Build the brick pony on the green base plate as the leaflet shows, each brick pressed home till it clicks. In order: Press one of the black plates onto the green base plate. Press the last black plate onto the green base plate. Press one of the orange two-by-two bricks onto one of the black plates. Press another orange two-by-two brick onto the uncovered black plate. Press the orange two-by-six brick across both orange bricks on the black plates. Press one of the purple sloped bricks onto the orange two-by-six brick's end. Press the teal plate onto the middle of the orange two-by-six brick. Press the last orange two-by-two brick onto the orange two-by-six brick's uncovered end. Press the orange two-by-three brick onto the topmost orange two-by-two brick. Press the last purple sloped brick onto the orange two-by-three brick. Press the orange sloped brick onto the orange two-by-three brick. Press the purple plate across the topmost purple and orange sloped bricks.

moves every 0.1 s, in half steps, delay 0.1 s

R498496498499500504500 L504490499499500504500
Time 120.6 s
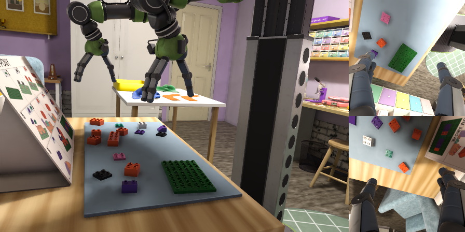C511 R427519488499600499427499432126t500425646i512574647m488574647e494437512 L499519408505600502574495568126t500575645i512426647m488426647e562432429

B502503496
B509511484
B518523468
B528534452
L505496493 B535542441
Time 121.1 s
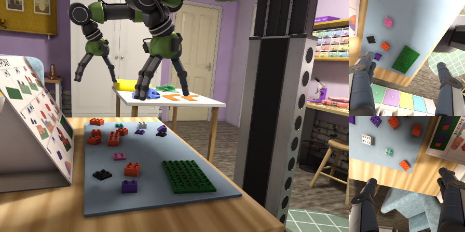C511 R426519491499600499423498436126t500425646i512574647m488574647e494437511 L494518407504600501578497563126t500575645i512426647m488426647e559432425

R505498491 L512502496502500500500 B541547433
R507502503500500500500 L511502506 B541551428
R505492517 L503482518497500505500 B540550430
R492474524495500509500 L479454522494500515500 B537544437
R466458516495498517500 L443430513492500528500 B532536446
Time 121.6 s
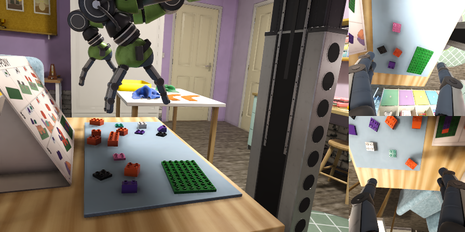C511 R430523497504600501410504456126t500425646i512574647m488574647e499439505 L479525400513599502589487543126t500575645i512426647m488426647e543434406

R444446505496498523500 L411416503495500533500 B524526459
R433444497498498525500 L402418496498500535500 B515516475
R440450496 L414428496499498531500
R455456499499500520500 L433436501501498528500
R464456504 L444438505
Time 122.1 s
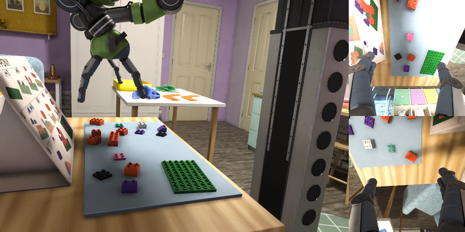C511 R427521503501600500406501465126t500425646i512574647m488574647e500439501 L464521401508600500594493533126t500575645i512426647m488426647e531434398

R460454505499500520500 L440436506501500528500
R454452502499500520500 L431434501499500529500
R451456496 L428440496
hold
R469470497 L453456498
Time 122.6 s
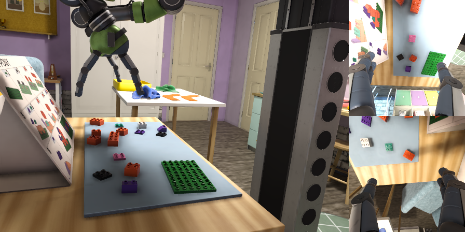C511 R426519504498600499406498465126t500425646i512574647m488574647e500439501 L461518402504600499594497534126t500575645i512426647m488426647e531434398

R480474499 L465458500501500518500
hold
hold
R470464501 L451448500
L447448499500498522500
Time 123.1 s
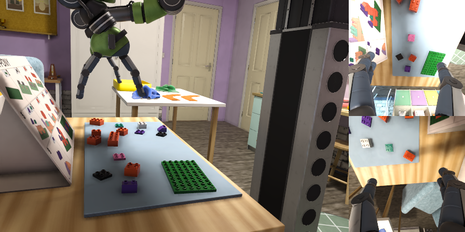C511 R427520503498600499406498465126t500425646i512574647m488574647e500439501 L463519401505600500594495533126t500575645i512426647m488426647e531434398

hold
R473470498 L455456499
L460456501
hold
hold
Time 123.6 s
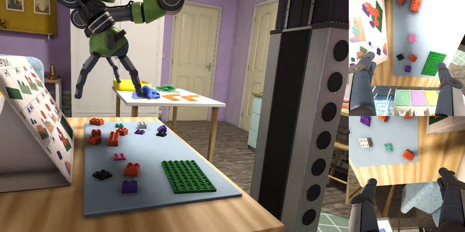C511 R426520503498600499406498465126t500425646i512574647m488574647e500439501 L462520401505600499594496534126t500575645i512426647m488426647e531434398

hold
hold
hold
hold
hold
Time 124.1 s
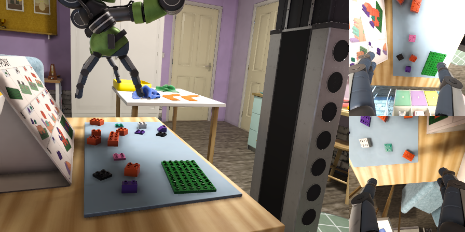C511 R426520503498600499406498465126t500425646i512574647m488574647e500439501 L462519401504600499594496534126t500575645i512426647m488426647e531434398

hold
hold
hold
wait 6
R491476497501494520500t500506500i500494500m500494500 L471466497501506528500t500494500i500506500m500506500
R507480495500488526500t500512500i500488500m500488500 L481478495500514536500t500488500i500512500m500512500
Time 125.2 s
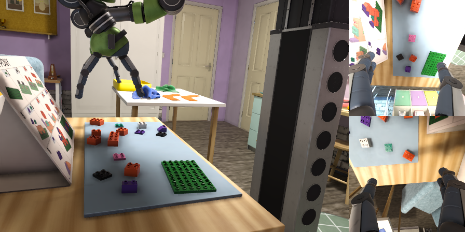C511 R426520503498600499406498465126t500425646i512574647m488574647e500439501 L462519401505600499594496534126t500575645i512426647m488426647e531434398

R528482487502474526500 L490484491499530541500t500488500i500512500m500512500
R544484483503460518500t500511499i500489499m500489499 L492482489496546539500t500489500i500511500m500511500
R560486474505440507500t500511500i500489500m500489500 L491480483491566530500t500489500i500511500m500511500
R572490468506426499500t500511500i500489500m500489500 L488480480487582518500t500489500i500511500m500511500
R581492462507416493500t500512500i500488500m500488500 L490482475483592509500t500489500i500511500m500511500
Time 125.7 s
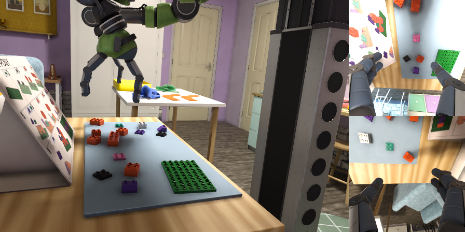C511 R433518500488599499417489445096t500443646i512556647m488556647e518448499 L463520399486599499599514509096t500557646i512444647m488444647e544443399

R591498461508410488500t500511499i500489498m500489498 L494486475482598501500t500489500i500511499m500511499
R593496460508408485500t500511495i500488494m500488494 L498486474481600495500t500489495i500511494m500511494
R597496460508406485500t500512489i500488488m500488488 L498486474484600490500t500489491i500512490m500512490
R597492460506406487500t500513485i500487486m500487486 L496482474487602484500t500487484i500513485m500513485
R597492460505404493500t500510489i500492491m500492491 L492482475490602479500t500489488i500510489m500510489
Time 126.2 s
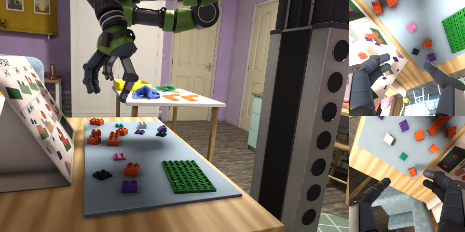C511 R447517493495600498456496410063t500458641i512539641m488539641e532452498 L462519395487599498588510453065t500542642i512460642m488460642e545443401

R595492460503404495500t500504499i500498500m500498500 L495484472493602481500t500496499i500502499m500502499
R595492460502404500500t500501498i500499498m500499498 L502488473493602485500t500499497i500501498m500501498
R595490460502406500500t500502499i500499499m500499499 L510490472496604490500t500498499i500501499m500501499
R597490460502406500500t500509494i500493496m500493496 L510488472497604496500t500491494i500507496m500507496
R597490460502406500500t500501498i500500498m500500498 L510486472498604498500t500499498i500501498m500501498
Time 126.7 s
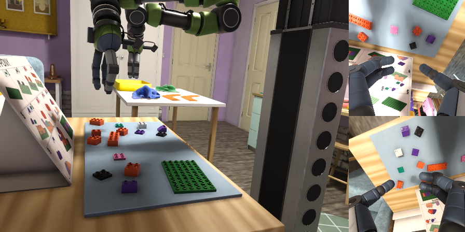C511 R464515485500600499518499402046t500468631i512531632m488531632e554454503 L462517390498600499540500408046t500533632i512469632m488469632e547444402

R597490460500406500500t500504498i500496498m500496498 L510484472498602500500t500496497i500503498m500503498
R595490460500406502500t500497501i500502500m500502500 L506482473498602500500t500503500i500498500m500498500
R591492461500410502500i500501500m500501500 L506482473498598500500i500499500m500499500
R583494464500418502500 L504484475498590500500
R572494470500430500500 L503484479498576500500
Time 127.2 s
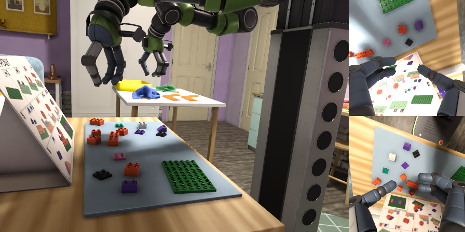C511 R482513478500600500571500430041t500471629i512529630m488529630e572451516 L462514385498600500474499404041t500529629i512471630m488471630e560450400

R555496477500448500500 L503486483498558500500
R540498483500464500500 L502488489500540500500
R525500490498478500500
hold
L504500499500504500500
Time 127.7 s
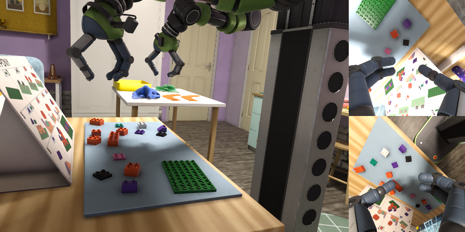C511 R491511473499600501591501459042t500470630i512529631m488529631e578448525 L462511382499600500439499421043t500531629i512471630m488471630e566452398

R506502499500500500500
hold
hold
hold
R504508499e474522464 L504506501e455494495
R504520499e474532464 L502518502e455504495
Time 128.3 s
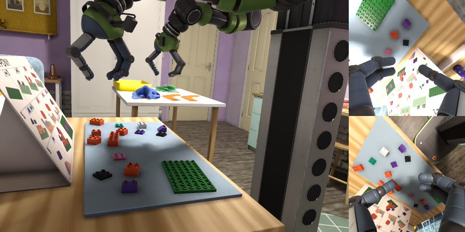C511 R492511473499600500592501461042t500470630i512529630m488529630e578448526 L462511381499600500438499422043t500531629i512471630m488471630e566452398

R504534499e474548464 L504532501e455518495
R506550499e474560464 L502548502e455532495
R506564499e474570464 L502562502e455540495
R506572499e474574464 L502572502e455544495
R504570499e474574464 L504570501e455546495
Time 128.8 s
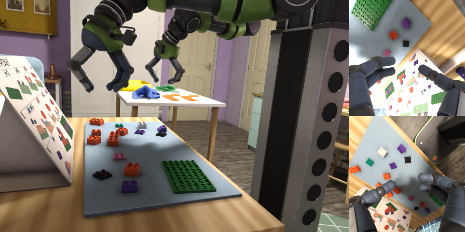C511 R492519473499600500592501461042t500470630i512529631m488529631e578453526 L462518381499600500438499422043t500531629i512471630m488471630e566457398

R504566499e474574466 L504566499e455546495
R504564499e474574466 L504562499e457546495
R506560499e474574466 L504558499e457546495
R506560499e474574466 L502558502e457546495
R506560499e476574467 L502558502e457546497
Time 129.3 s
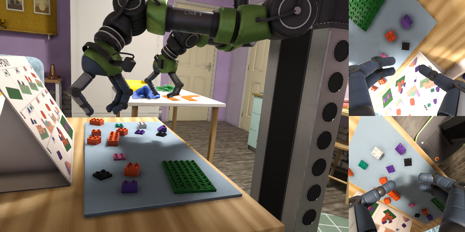C511 R492531473499600500592501461042t500470630i512529631m488529631e578465525 L462531381499600500438499422043t500531629i512471630m488471630e566468398

R504562499e476574467 L502560502e457546497
R504560499e476574467 L504558501e459546497
R504562499e476574467 L504560501e459546497
R504560499e476574467 L504558501e459546497
R504560499e476574467 L504560499e459548497
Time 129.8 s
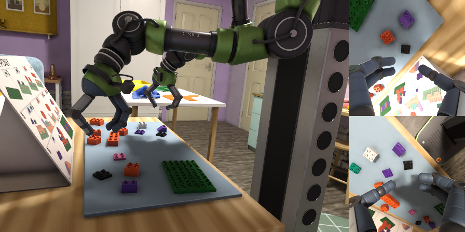C511 R492542473499600500592501461042t500470630i512529630m488529631e578476525 L462542381499600500438499422043t500531629i512471630m488471630e565479398

R504560499e477574469 L502560500e459548497
R506562499e477574469 L502560500e459548497
R506560499e477574469 L502558502e459548497
R504552499e477574469 L502548502e461548496
R504538499e479560469 L502536502e461536496
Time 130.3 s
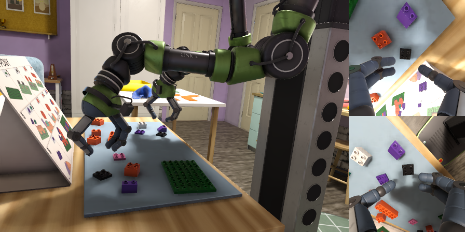C511 R492553473499600500592501461042t500470630i512529630m488529630e578487525 L462553381499600500438499422043t500531629i512471630m488471630e565491398

hold
hold
hold
hold
L506506501t500499500i500501500m500501500
L507508503
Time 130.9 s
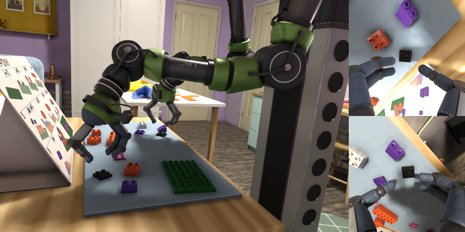C511 R492556473499600500592501461042t500470630i512529630m488529631e578493525 L462556382499600500438499422043t500531629i512471630m488471630e565497398

L509516503500500498500t500496499i500503499m500503499
L507526505t500499500i500501500m500501500
L507538505t500497499i500502499m500502499
L505546503t500500501i500500501m500500501
L505546503
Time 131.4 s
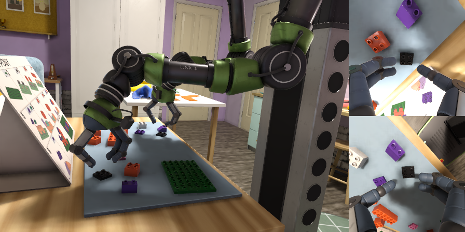C511 R492557473499600500592501461042t500470630i512529630m488529631e578493525 L463560382500600500438500422038t500528629i512473630m488473630e565497398

L504542501t500497501i500503501m500503501
L504530501t500495500i500505500m500505500
L504520501t500495500i500505500m500505500
Lt500495500i500505500m500505500
Lt500495500i500505500m500505500
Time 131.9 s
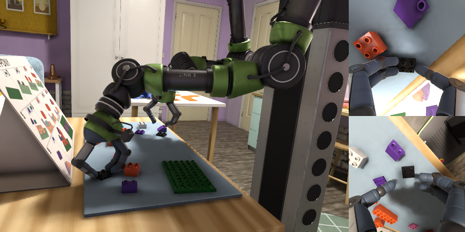C511 R492557473499600500592501461042t500470630i512529630m488529631e578493525 L463566382500600500438500422029t500523629i512477631m488477631e565496398

Lt500495500i500505500m500505500
Lt500499500i500501500m500501500
Lt500498498i500502498m500502498
hold
L502504500t500496498i500504499m500503499
hold
Li500503500
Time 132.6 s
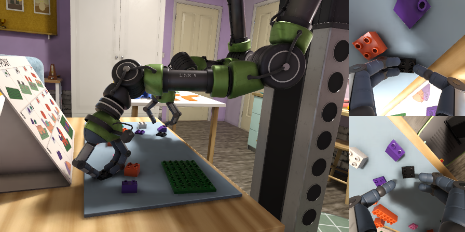C511 R492557473499600500592501461042t500470630i512529631m488529631e578493525 L463567382500600500438500422023t500520628i512480630m488480630e564496398

hold
L502502500
hold
L502500500
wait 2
L504498499
Lt500497499i500504499m500504499
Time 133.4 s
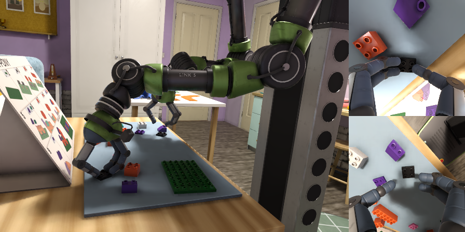C511 R492557473499600500592501461042t500470630i512529630m488529631e578493525 L463566382500600500438500422021t500519628i512480631m488480631e564496398

L504496501t500496499
L504494501t500495498i500504498m500504498
L502490502
L504486501
L513478504500504500500t500494497
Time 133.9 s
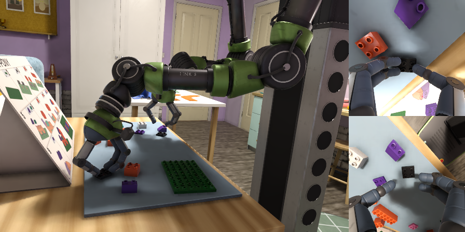C511 R492557473499600500592501461042t500470630i512529631m488529631e578493525 L463565382500600500438500422021t500519629i512481630m488481630e565496398

L524470508500508500500
L545466515500518500500
L568464521500526500500
L596474529500538500500
L615484536500546500500
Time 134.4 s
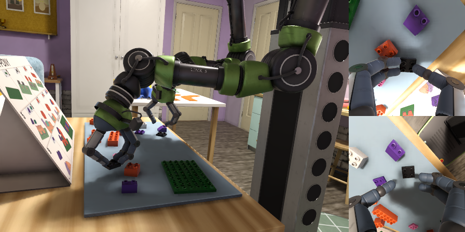C511 R492557473499600500592501461042t500470630i512529630m488529631e578493525 L470559384500600500431500428021t500519629i512481630m488481630e571498398

L631494541500552500500
L637500544500554500500
L639506544500554500500
L635510544500552500500
L622512538500548500500
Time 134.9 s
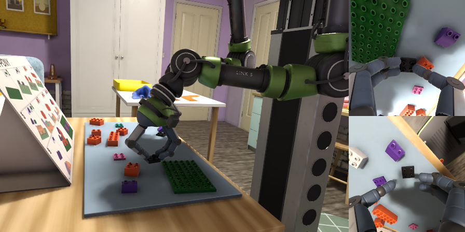C511 R492557473499600500592501461042t500470630i512529631m488529630e578493525 L494558392500600500411500455021t500519629i512481630m488481630e598499398

L603512534500540500500
L577510526500530500500
L554508517500520500500
L530506511
hold
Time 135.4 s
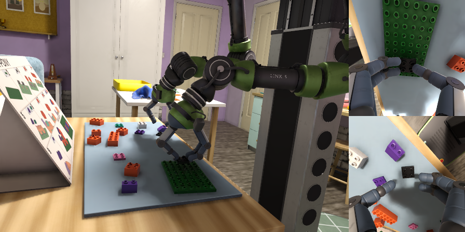C511 R492557473499600500592501461042t500470630i512529630m488529631e577493525 L510559397499600500403499476021t500519629i512481630m488481630e617495396

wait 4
L505502503
L505504505
L507504505
hold
hold
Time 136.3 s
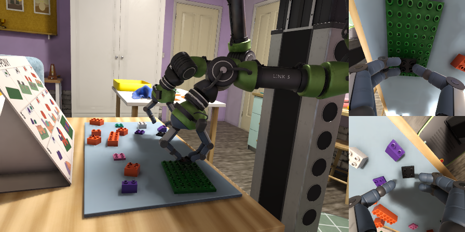C511 R492557473499600500592501461042t500470630i512529631m488529631e577493525 L512560397499600500403499477021t500519629i512481630m488481630e619495396

hold
L501514504
L498524502498500502500
L498528502t500493496i500503499m500504499
L500526502
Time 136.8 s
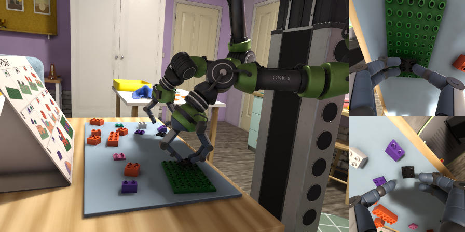C511 R492557473499600500592501461042t500470630i512529630m488529630e577493525 L512562397499600500403499477021t500519629i512481630m488481630e619495396

L500522502
L503522504
L503524504
L505528503
L505528503t500496499i500506499m500506499
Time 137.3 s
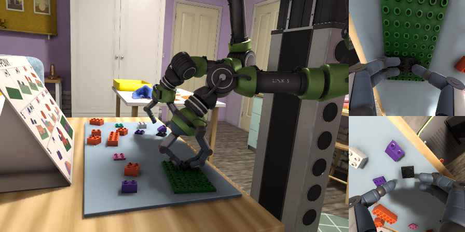C511 R492557473499600500592501461042t500470630i512529631m488529630e577493525 L511564397498600499403498477022t500518627i512479630m488479630e619495396

hold
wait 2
L505516503
L505506503
L502500502
L500496502
